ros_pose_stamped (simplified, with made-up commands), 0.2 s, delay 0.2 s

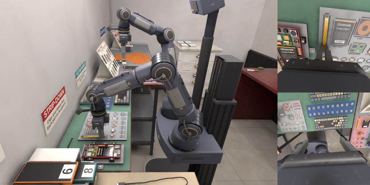R 395 -206 325, 0 0 -100, 0 -100 0, 110. L 490 195 23, -5 0 -100, -1 -100 0, 8. Base. Camera 355 907 604, -5 -90 -44, -100 4 3
right_pose: {position: {x: 0.3950, y: -0.2063, z: 0.3246}, orientation: {x: -1.000, y: 0.001, z: 0.001, w: 0.000}}
right_gripper: {position: 0.1100}
left_pose: {position: {x: 0.4897, y: 0.1955, z: 0.0232}, orientation: {x: 1.000, y: -0.004, z: -0.026, w: 0.001}}
left_gripper: {position: 0.0079}
base: {forward: 0.0000, left: 0.0000, turn_left: 0.000}

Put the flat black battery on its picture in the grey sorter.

right_pose: {position: {x: 0.3950, y: -0.2065, z: 0.3246}, orientation: {x: -1.000, y: 0.001, z: 0.000, w: 0.000}}
left_pose: {position: {x: 0.4899, y: 0.1961, z: 0.0285}, orientation: {x: 1.000, y: -0.004, z: -0.025, w: 0.001}}
left_gripper: {position: 0.0229}
base: {forward: -0.0001, left: 0.0001, turn_left: 0.000}
